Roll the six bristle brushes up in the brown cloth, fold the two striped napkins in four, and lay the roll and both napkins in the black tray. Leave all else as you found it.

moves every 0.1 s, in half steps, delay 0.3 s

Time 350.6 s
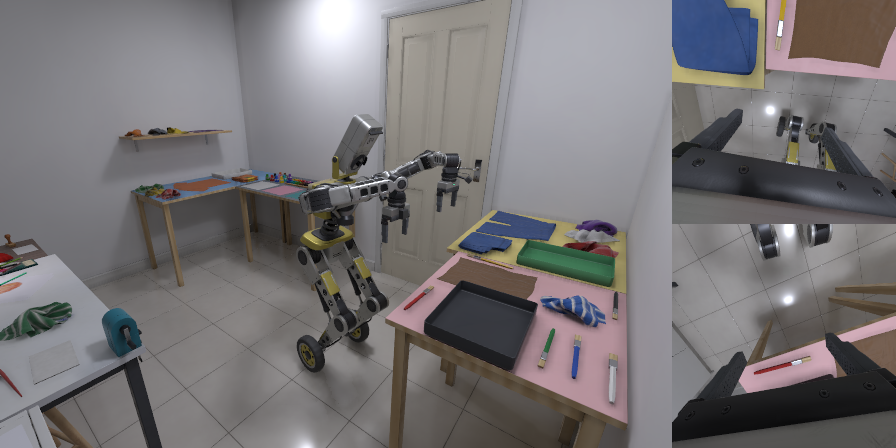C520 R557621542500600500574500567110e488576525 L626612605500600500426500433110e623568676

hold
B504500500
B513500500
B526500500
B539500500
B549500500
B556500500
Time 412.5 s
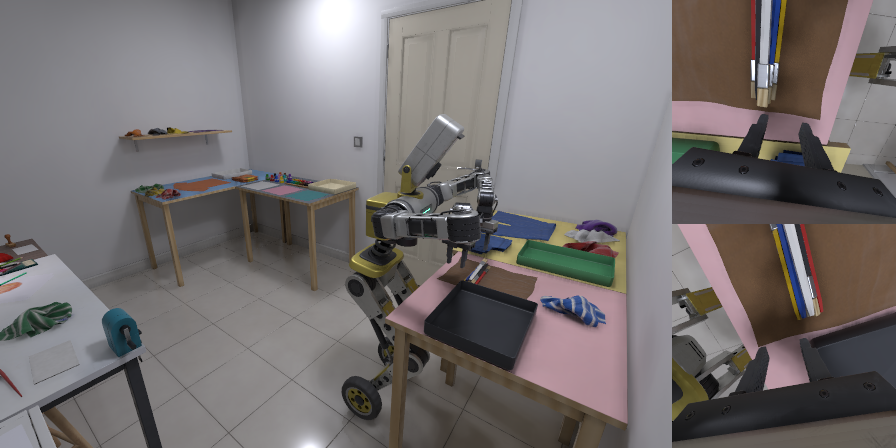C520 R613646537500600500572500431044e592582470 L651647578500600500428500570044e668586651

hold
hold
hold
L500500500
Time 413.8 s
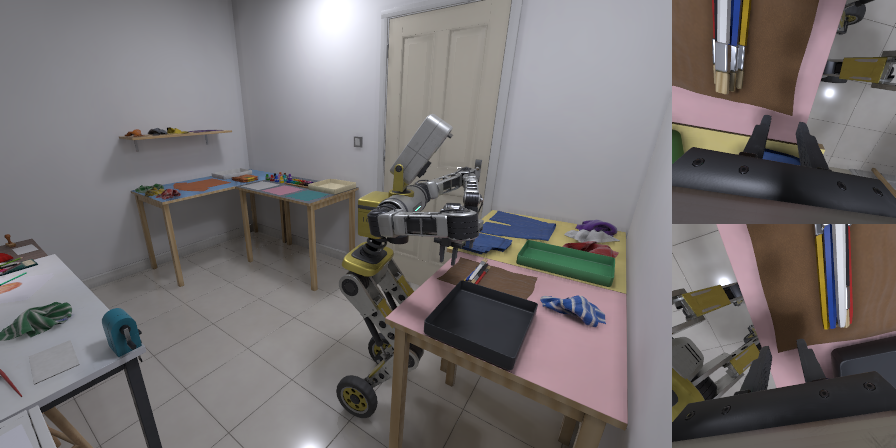C520 R611653543500600500576500435036e594586474 L644653582500600500425500566036e666587648

R500528500 L496528491
R500524500 L497524496
R500520500 L498520499
R500518500 L498518499
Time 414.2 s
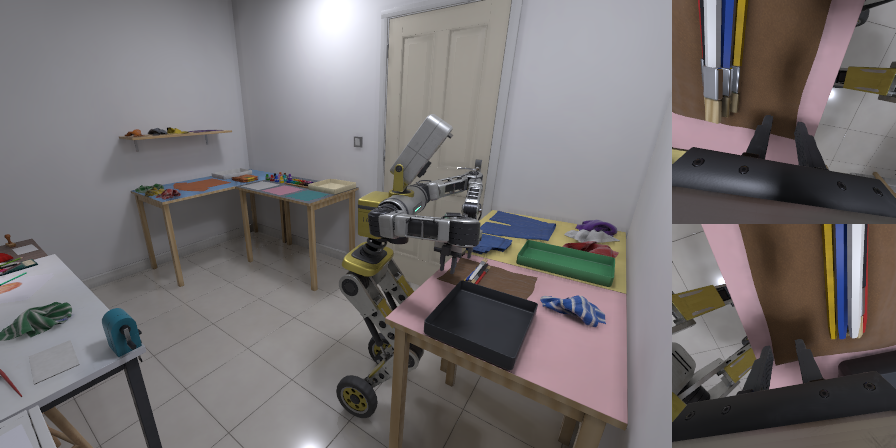C520 R612661543500600500576500435032e596591474 L642661577500600500424500566032e669590641

R500514500 L500514500
R500510500 L500510500
R500506500 L500506500
hold
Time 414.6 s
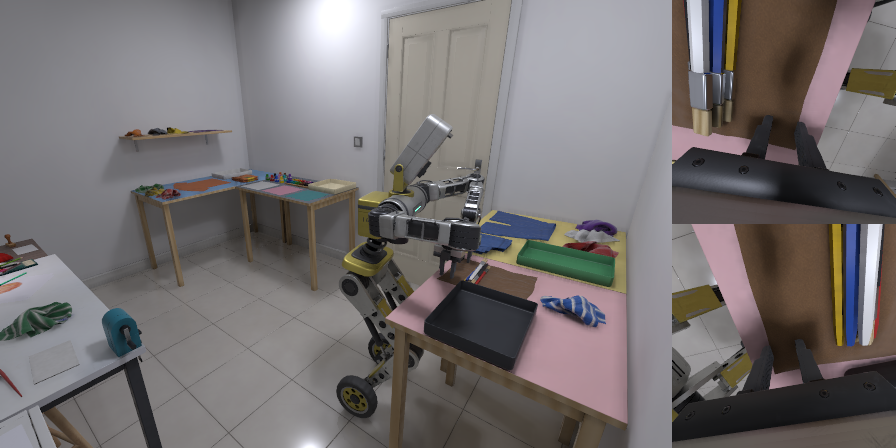C520 R612666543500600500576500435032e596593475 L642666577500600500424500566032e670592640

hold
R501504498500500500493 L501504498500500500493
R504504497500500500490 L501504498500500500490
R505504496 L504504497
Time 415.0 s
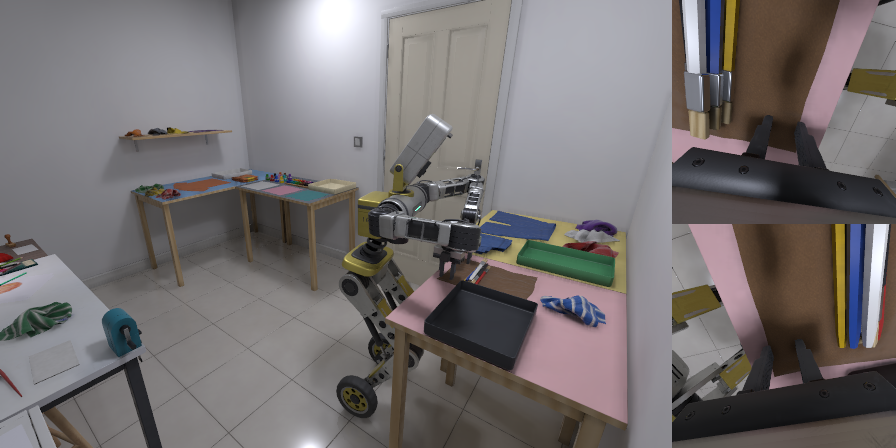C520 R612666543500600500576500435032e596593475 L642666577500600500424500565032e670592640

R505504496500500500495 L504504497500500500495
R505504496 L504504497e501494498
R505504496500500500495 L504504497500500500495
L505504496
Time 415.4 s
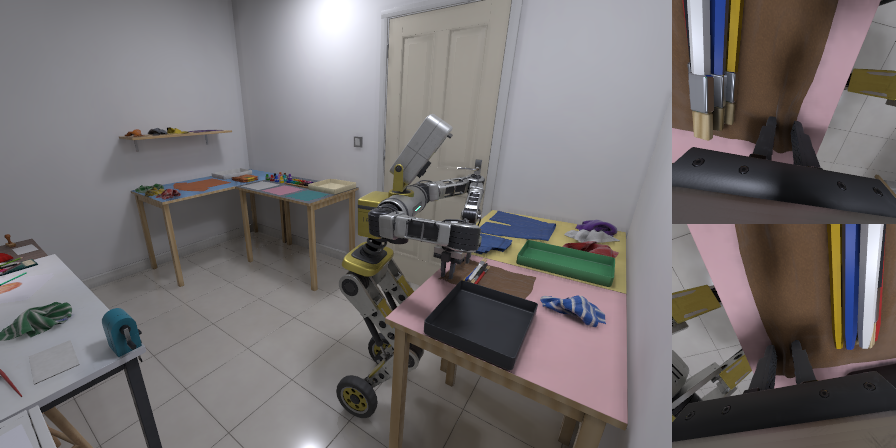C520 R612666543500600500576500435017e596593474 L642666576500600500424500565017e670592640

R503504495500500500497 L506504497500500500497
R503504495
R505504496498500499497 L505504498500500500497
R505504496
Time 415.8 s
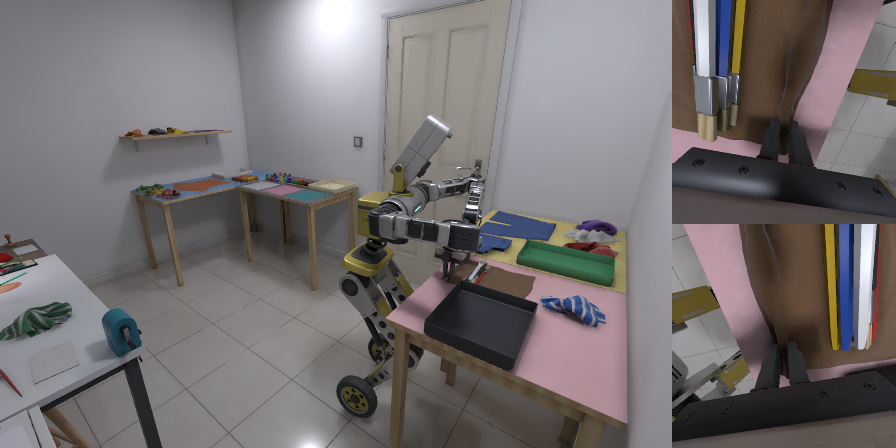C520 R613666542500600501576500435009e595594474 L643666575500600500424500566009e670591639

R505504496 L504504497
R505504496 L505504496
R503504495
L503504499
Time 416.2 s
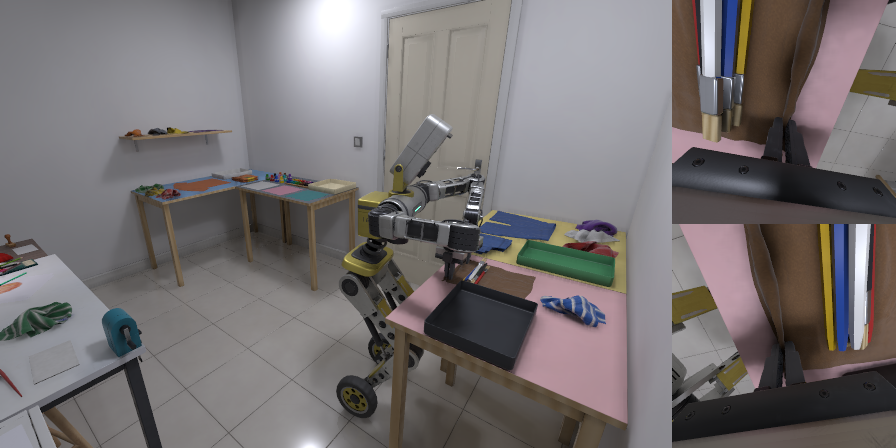C520 R614666541500600500576500435006e595593474 L643666575500600500425500566006e670591639

hold
R501504498
R501504498499500502500
hold
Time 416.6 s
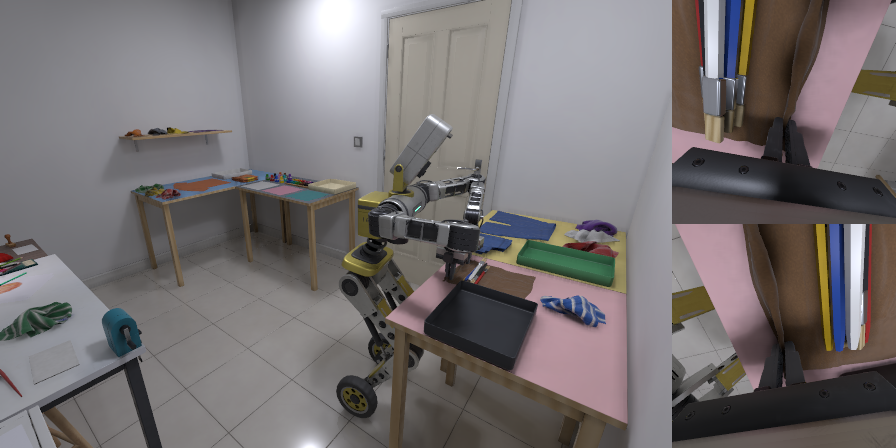C520 R614666541501600500576500435006e595593473 L644666575500600500425500566006e670591639

hold
hold
hold
R502492497506500506500 L504492500506500506500
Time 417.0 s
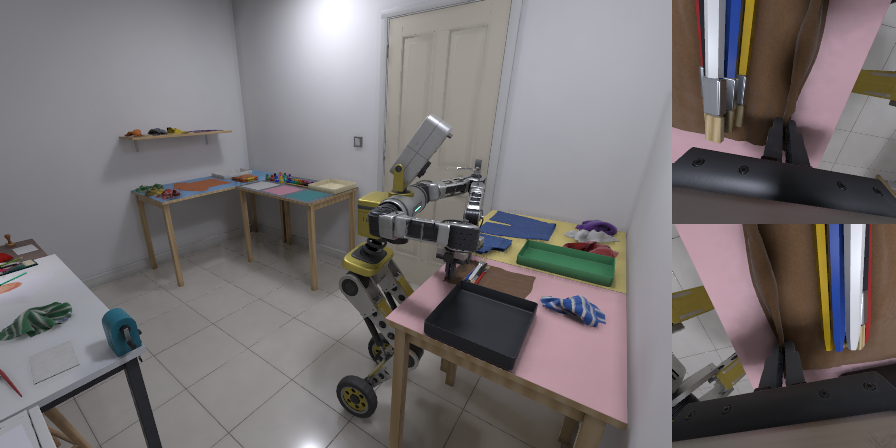C520 R614666541500600500576500435006e595593474 L644666575500600500425500566006e670591639

R504480497509500512500 L505480498510500510500
R505472496511500513490 L506474494511500513500
R507472495513500514500 L506474494512500516500
R509476492515500518500 L511474492514500517500
R510478490516500520500 L512476491517500519490
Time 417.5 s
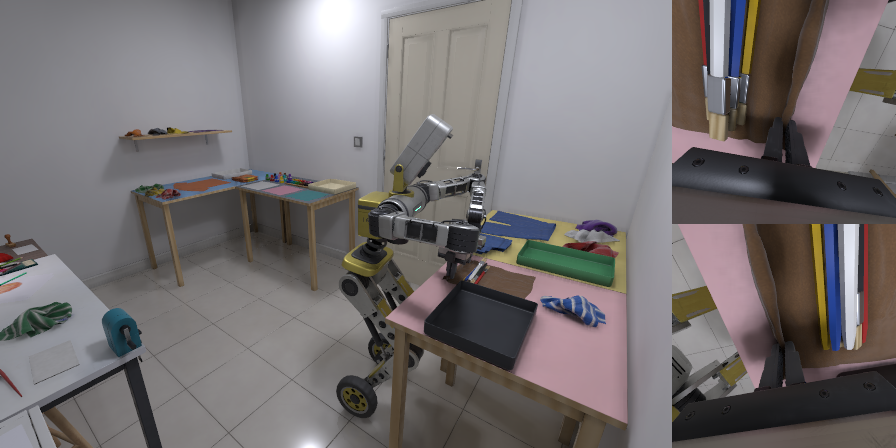C520 R615663541494600505575508435006e593593471 L645663574495600505425493565006e670590637

R514478487516500520500 L514480487518500521500
R517482486518500521500 L517482486518500521500
R518484485518500521500 L520484486519500520500
R520488481516500520500 L520486484517500519500
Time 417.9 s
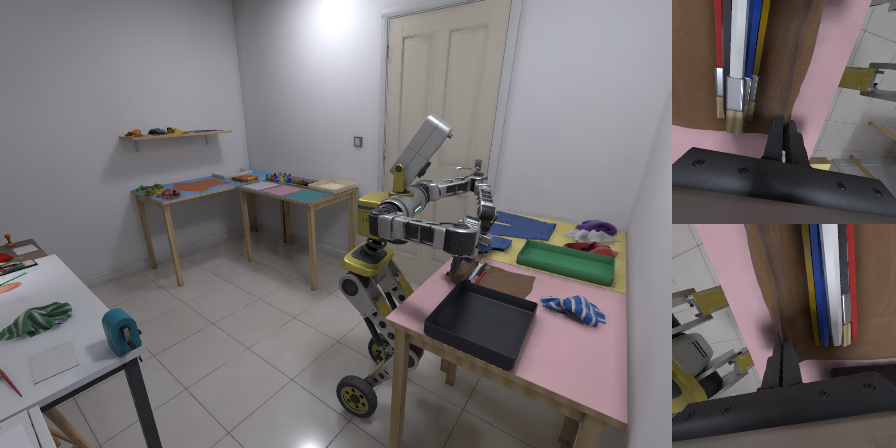C520 R617658539481597516573525437002e590595468 L647658572481597516427475563002e671589631

R521490482516500520500 L521488482516500520500
R521492482516500520500 L520492484516500520500e502506455
R521496482514500517500 L520496486514500517500e500502459
R519500483511500513500 L518498485512500511500e499506465
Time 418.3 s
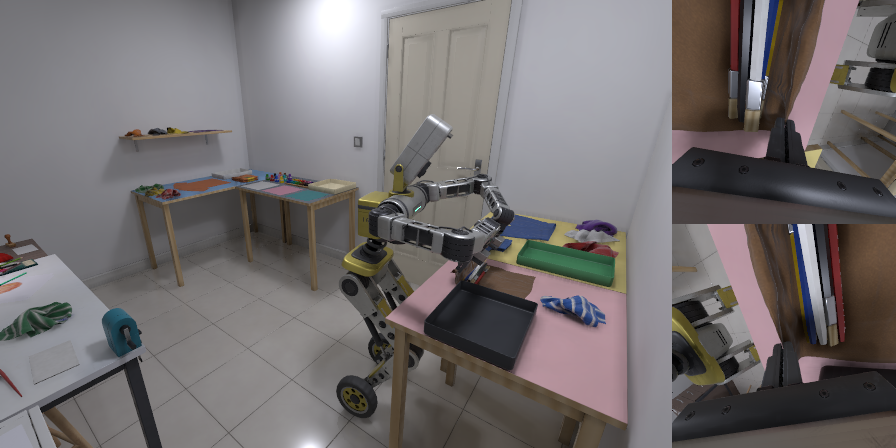C520 R621654535466589529567545441002e590599468 L651654569466590528432455559002e672590622

R518502485509498512500 L517500486510500510500
R518504485509498512500 L516500488509500512500
R517506486509500512500 L515502490509500512500
R513508489508500511500 L512502491510500510500
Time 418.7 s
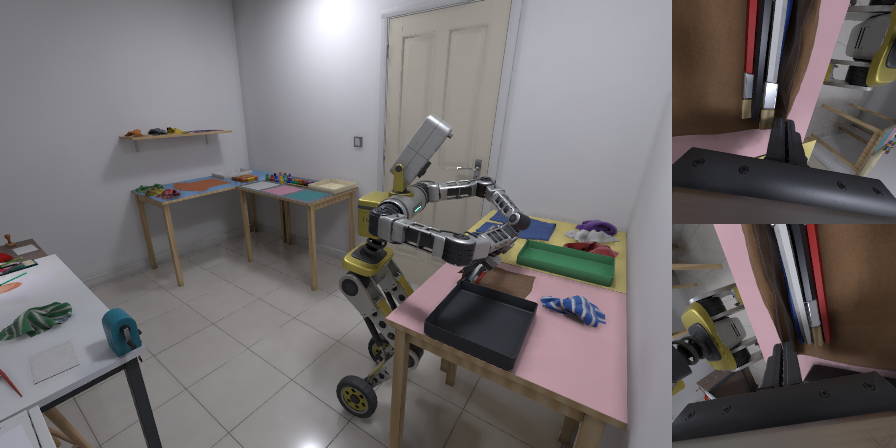C520 R626653531455581538561558447002e592603470 L655653565455581537439442553002e672592614

R507506492 L507502495
R501502498502500501500
R500500500 L500500500500500500500
hold
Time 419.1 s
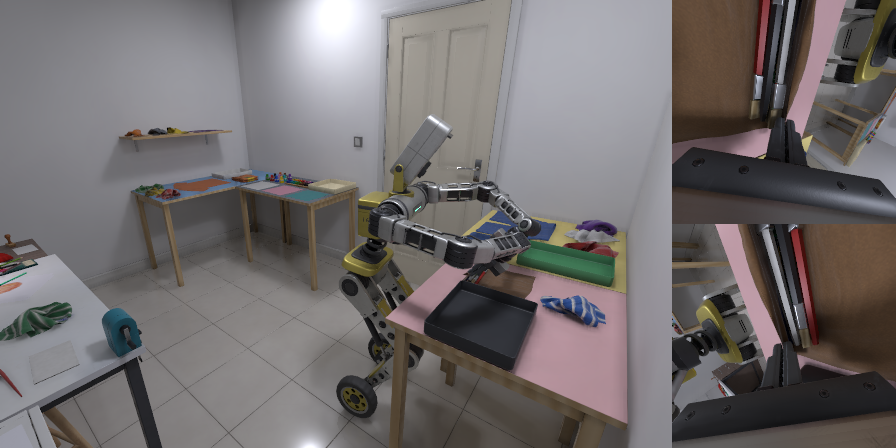C520 R629655528448575542556567451002e594605472 L658653563448574543444433549002e672594608

hold
R505502496 L504500497
R508502493 L508500493
R509502492 L512502491
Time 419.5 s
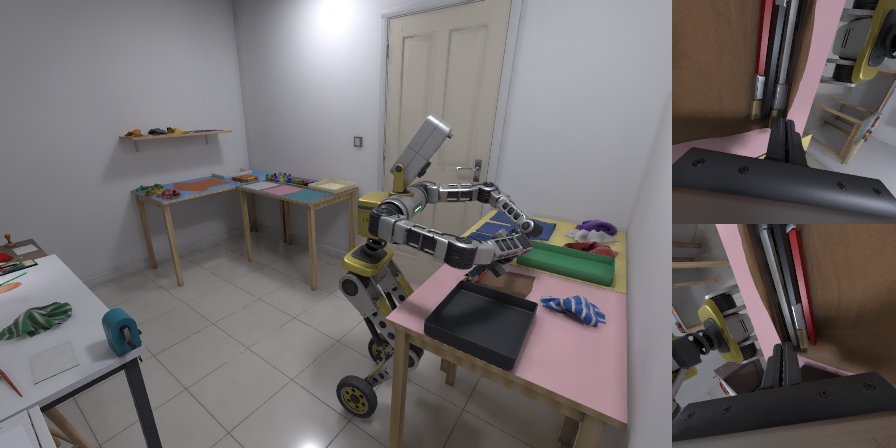C520 R629655528449574543556567451002e594605472 L658653563448574542444433549002e672594608

R509502492 L511502492
R509504492 L508504493
R509506492 L508504493
R509508492 L509506492
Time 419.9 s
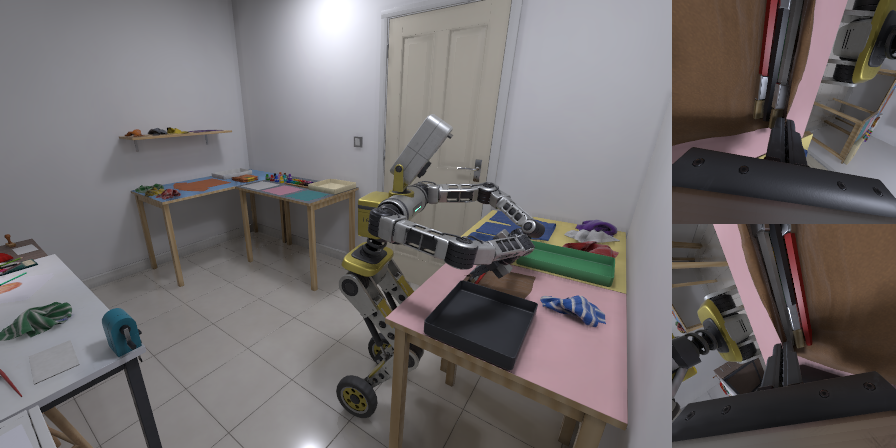C520 R631655527449574543556567451002e595606473 L660654561448574542444433549002e672595606

R508508493 L508508493
L506506497
hold
hold
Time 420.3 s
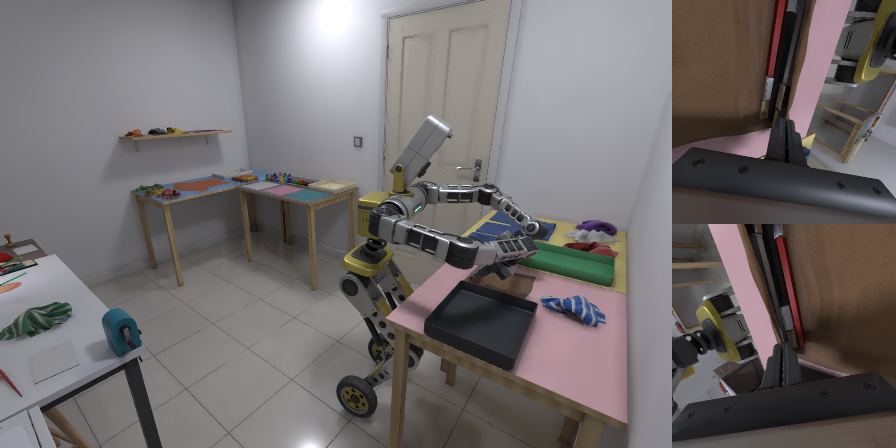C520 R633656525449574543556567451002e596606474 L662655560448574543444433549002e671596603

hold
hold
hold
hold
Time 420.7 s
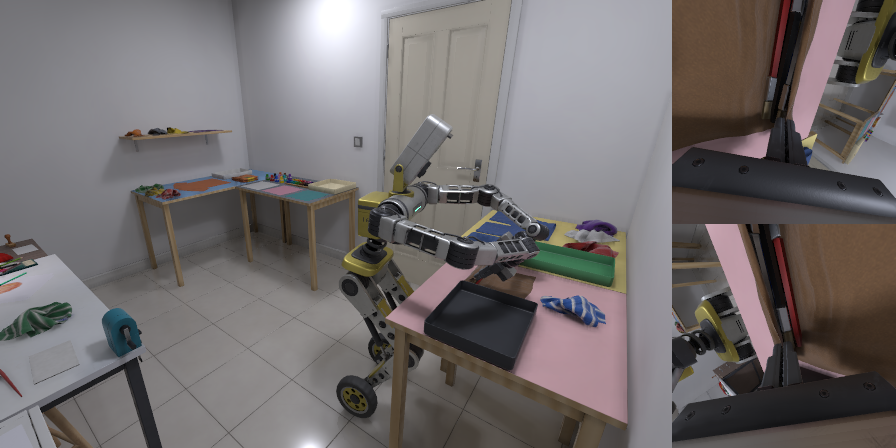C520 R634657525449574543556567451002e596606474 L662655559448574543444433549002e671596603

hold
hold
hold
R502504497 L504504497
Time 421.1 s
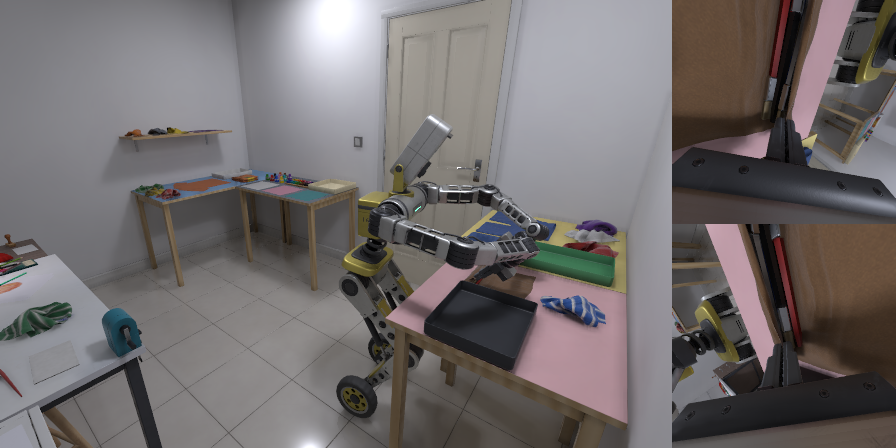C520 R634657525449574543556567451002e596606474 L662655559448574542444433549002e671596603

R506508494 L507508495
R508510493 L508510493
R508510493 L507508495
L504506497
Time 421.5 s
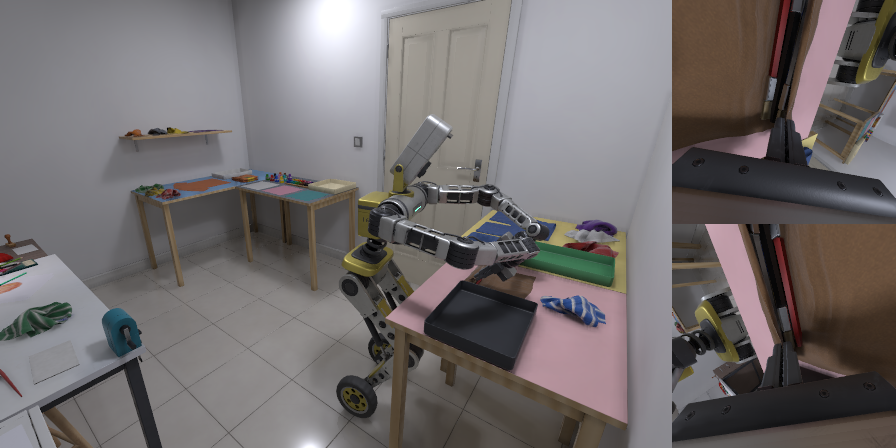C520 R634657525449574543556567451002e596607475 L663656559448574542444433549002e671597602

R501502498
hold
hold
R497498501499500502510 L499500502500500500510
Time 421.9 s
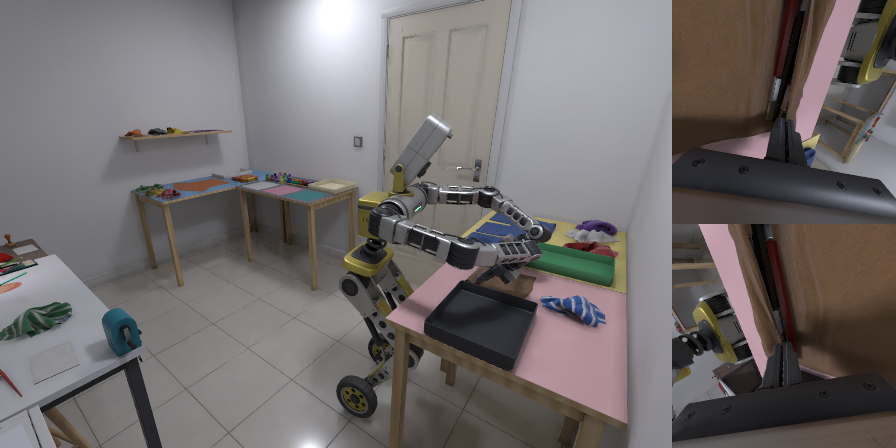C520 R635659524449574543556567451002e596607475 L664657558448574543444433549002e670598601

R495496504499500502516 L498496503500500500515
R495494504500500500500 L495494504
R495492504501500498508 L495494504500500500509
R495494504e497492496 L495494504
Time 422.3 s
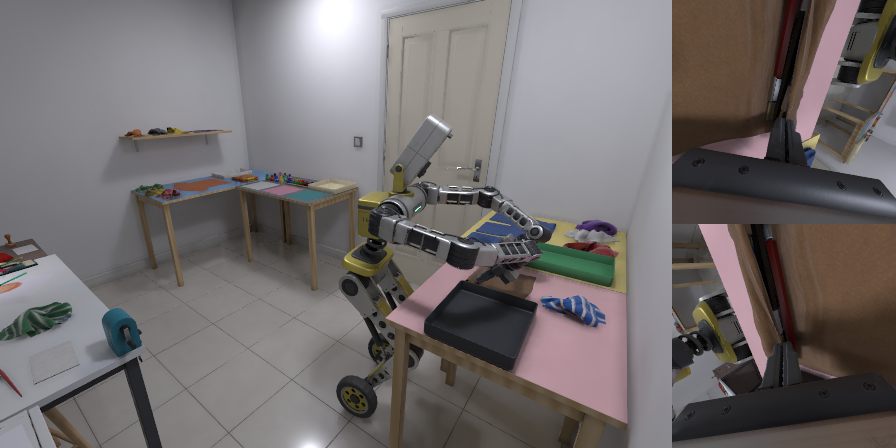C520 R635659524448574542556567451017e596607475 L664657558448574543444433549017e671598601

R495494504e501490498 L495494504
hold
hold
hold
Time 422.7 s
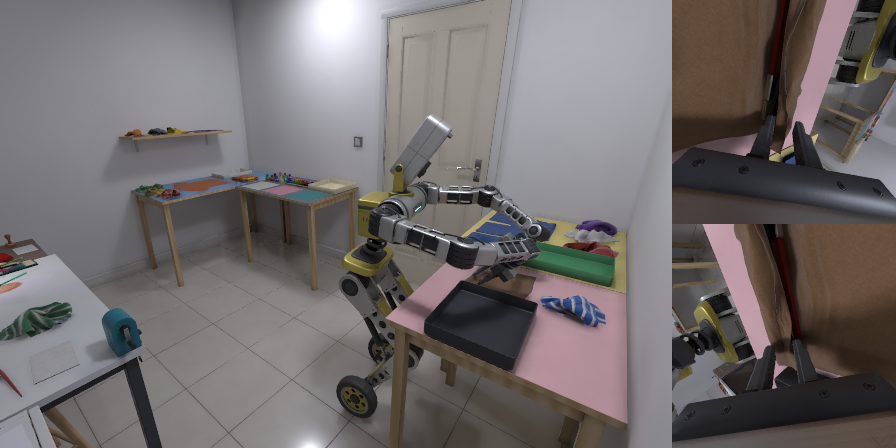C520 R634657525449574543556567451026e596606475 L663655559448574543444433549026e671597603

hold
R508492493 L507490492
R516482488 L514480487
R517480486 L517478486e494482483
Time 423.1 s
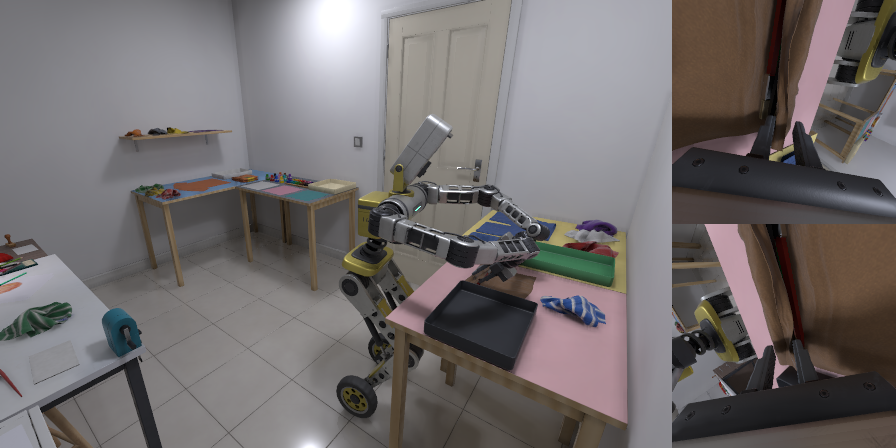C520 R634657525449574543556567451026e596605474 L663655559448574543444433549026e671597603

R517482486 L517482486e492478477
R517484486 L518486485e490482476
R518488485498500499503 L520490486499500497500
R520494484492500491500 L520496484491500488500
